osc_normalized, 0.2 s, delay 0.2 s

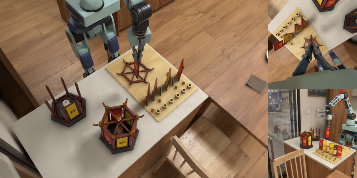R 531 -77 309, 0 0 -100, -37 -93 0, 6. Base. Camera 1043 -599 1190, -37 37 -85, 66 75 4

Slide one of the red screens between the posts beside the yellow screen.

[-0.062, -0.284, 0.078, -0.002, 0.005, 0.108, 1.00, 0.000, 0.000, 0.000]
